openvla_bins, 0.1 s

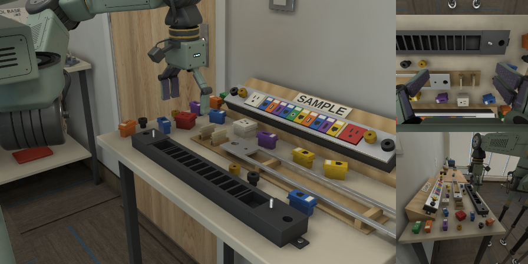R -25 -59 917, 2 92 40, -60 -31 74, 120. Base. Camera 438, -2 -92 -40

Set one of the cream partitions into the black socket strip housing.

131 126 131 128 145 135 170 128 128 128
